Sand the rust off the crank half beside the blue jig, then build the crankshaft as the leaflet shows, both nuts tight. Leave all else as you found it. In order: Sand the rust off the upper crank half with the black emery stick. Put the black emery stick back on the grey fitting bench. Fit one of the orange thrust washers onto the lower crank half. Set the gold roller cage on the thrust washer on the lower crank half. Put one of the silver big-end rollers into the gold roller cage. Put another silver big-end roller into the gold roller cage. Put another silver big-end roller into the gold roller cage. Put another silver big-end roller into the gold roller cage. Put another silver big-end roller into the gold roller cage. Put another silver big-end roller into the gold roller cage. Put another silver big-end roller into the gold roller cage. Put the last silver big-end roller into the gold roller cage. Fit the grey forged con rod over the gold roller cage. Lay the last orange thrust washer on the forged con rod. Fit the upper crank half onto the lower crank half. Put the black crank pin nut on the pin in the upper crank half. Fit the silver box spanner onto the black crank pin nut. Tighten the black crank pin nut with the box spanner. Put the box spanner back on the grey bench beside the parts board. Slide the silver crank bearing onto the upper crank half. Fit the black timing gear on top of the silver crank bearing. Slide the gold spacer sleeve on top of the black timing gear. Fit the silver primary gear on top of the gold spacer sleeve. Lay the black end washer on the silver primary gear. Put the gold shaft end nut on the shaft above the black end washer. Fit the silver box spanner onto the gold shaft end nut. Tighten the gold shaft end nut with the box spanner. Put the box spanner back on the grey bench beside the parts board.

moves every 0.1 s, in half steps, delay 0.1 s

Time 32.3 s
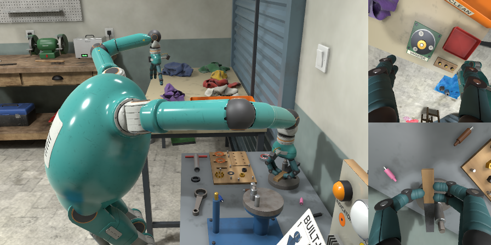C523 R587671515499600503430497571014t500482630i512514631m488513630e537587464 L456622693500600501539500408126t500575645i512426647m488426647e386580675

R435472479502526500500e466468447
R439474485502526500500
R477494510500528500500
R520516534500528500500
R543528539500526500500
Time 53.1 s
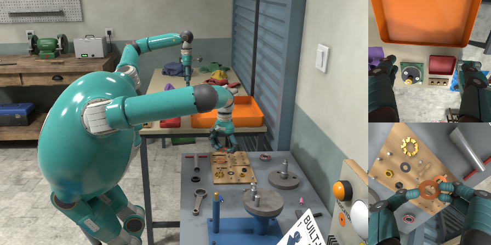C523 R538664554500600501426500567032t500474630i512523630m488523630e513583487 L499622680501600500502500400126t500575645i512426647m488426647e427580689

R514456393498482500500
R514458391500480500500
R514458391500480500500
R514460391498480500500
R514462391498480502500
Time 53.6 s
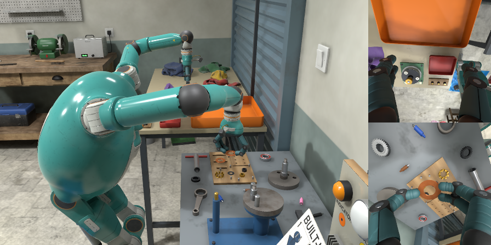C523 R541652525501600501415500553032t500474630i512523630m488523630e504576462 L499622680501600500502500400126t500575645i512426647m488426647e427580689

R514464391498480502500
R514464389498480500500e452490438
R514466389500480500500e450490442
R514468389500480500500
R514472387498482500500
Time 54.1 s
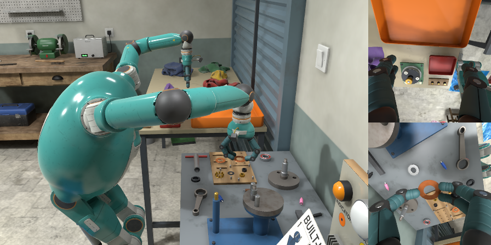C523 R545642495500600500407500536032t500474630i512523630m488523630e491574443 L499622680501600500502500400126t500575645i512426647m488426647e427579689

R514476387498484500500
R514480387498486500500
R512486389498488500500
R511494409500490500500
R509500434500494500500
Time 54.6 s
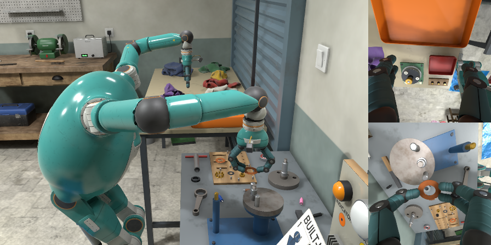C523 R548635464500600500402500522032t500474630i512523630m488523630e481575433 L499622680501600500502500400126t500575645i512426647m488426647e427579689

R505502466498496498500
hold
hold
hold
R500524500e498500500
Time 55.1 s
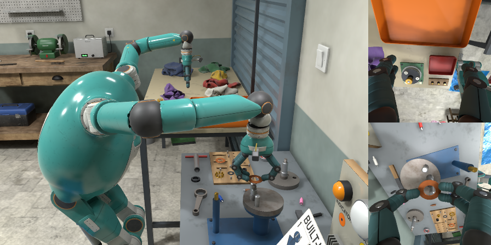C523 R549636455500600500402501518032t500474630i512523630m488523630e479576431 L499622680501600500502500400126t500575645i512426647m488426647e427579689

R498548498500500498500e496506496
R498552498
R498542500
R498528500
hold
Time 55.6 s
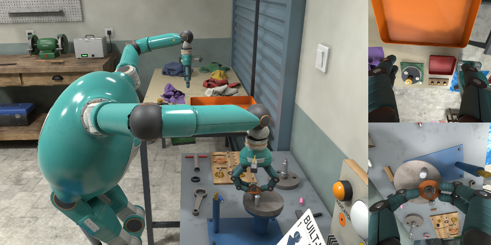C523 R549646455501600500402501518032t500474630i512523630m488523630e479578430 L499622680501600500502500400126t500575645i512426647m488426647e427580689

R500500500
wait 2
R500502500
R500506500
R500508500
R502510500
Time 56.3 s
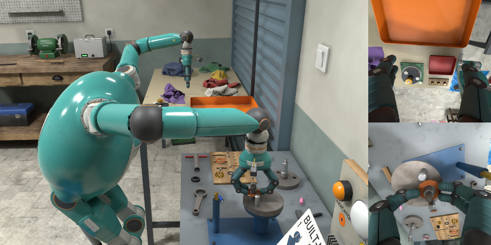C523 R549647455501600500402501519032t500474630i512523630m488523630e479579430 L499622680501600500502500400126t500575645i512426647m488426647e427580689

R502510500
R500512500
R500510500
R500510500
R500510500
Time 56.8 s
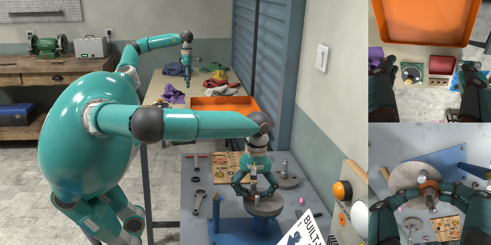C523 R549650455501600500402501519032t500474630i512523630m488523630e479580430 L499622680501600500502500400126t500575645i512426647m488426647e427580689

R500512500
R500512500
R500510500
R500508500
R500506500
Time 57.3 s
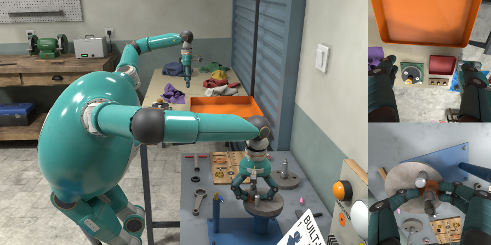C523 R549653455501600500402501519032t500474630i512523630m488523630e479581430 L499622680501600500502500400126t500575645i512426647m488426647e427580689

R500500500
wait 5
Ri500498500m500499500
Rt500501500i500499500
Rt500499500i500501500m500501500
Rt500497500i500503500m500503500
Rt500496500i500504500m500504500
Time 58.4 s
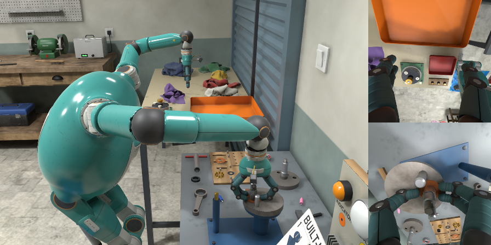C523 R549653455501600500402501518032t500474630i512523630m488523630e479581430 L499622680501600500502500400126t500575645i512426647m488426647e427580689

Rt500495500i500506500m500506500
Rt500494500i500508500m500507500
Rt500496500i500508501m500507501
R500498500t500498500m500506501
R500482500i500505501m500505501
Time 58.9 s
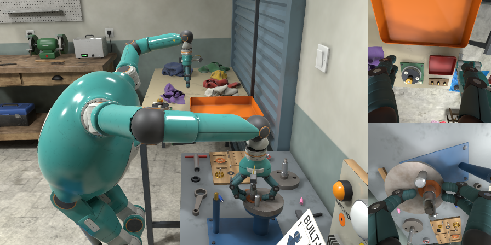C523 R549653455501600500402501518046t500467630i512531630m488530630e479581430 L499622680501600500502500400126t500575645i512426647m488426647e427580689

R500464504t500501500m500503501
R497442518i500499500m500499500
R489434541502498500500i500497500
R480456575
R476488603500496502500
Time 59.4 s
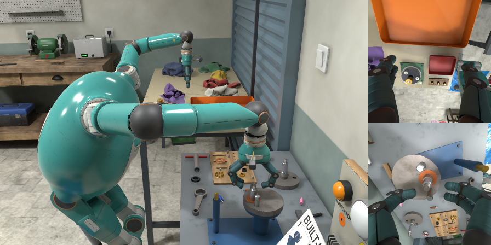C523 R548642459502600500402502518049t500467630i512534631m488533631e479577431 L499622680501600500502500400126t500575645i512426647m488426647e427580689

R473514614m500499500e532490528
R473528614500496502500e536492533
R474540610502494502500
R474548608
R474548608502496500500
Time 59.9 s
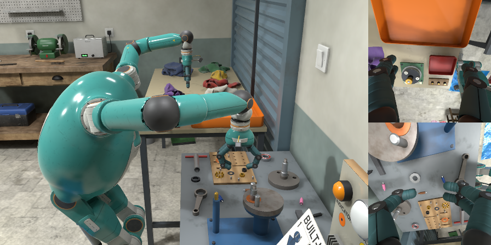C523 R541645489500600500401500514047t500467630i512532631m488532631e487576438 L499622680501600500502500400126t500575645i512426647m488426647e427580689

R474550606500494500500
R474552604500494500500e552514562
R474554606502496500500e553516570
R474550606502496500500e549522574
R474546600e544524578
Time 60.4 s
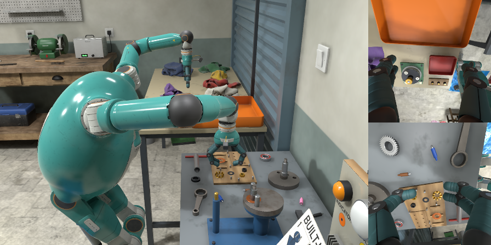C523 R534659518500600500400500510047t500467630i512532631m488532631e501580454 L499622680501600500502500400126t500575645i512426647m488426647e427580689

R480536583500498500500e533516567
R486522559
R492512529
R499502508502498500500
hold
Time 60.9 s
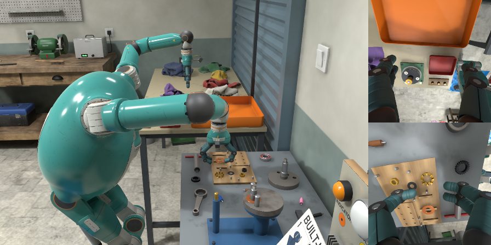C523 R530667537500600500400500508047t500467630i512532631m488532631e509584469 L499622680501600500502500400126t500575645i512426647m488426647e427580689

hold
R502518498t500499501
R506536496t500503500i500497499m500497499
R506548494t500502500i500498500m500498500
R506550496t500504499i500496499m500496499
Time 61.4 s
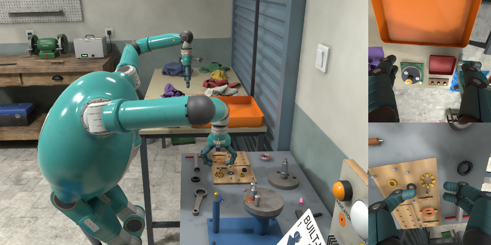C523 R530671536500600500400500507047t500467630i512532631m488532631e510586469 L499622680501600500502500400126t500575645i512426647m488426647e427580689

R504544498t500500499i500499500m500499500
R502530500
R500520500t500499500
R498514500m500501500
R500508500
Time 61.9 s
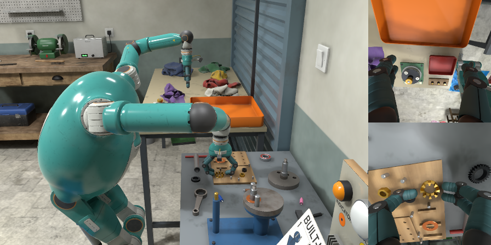C523 R531681536500600501400500507043t500469629i512529630m488529630e511592471 L499622680501600500502500400126t500575645i512426647m488426647e427580689

hold
R500500500
hold
Rt500505500i500496500m500496500
Rt500506500m500495500
Ri500495500
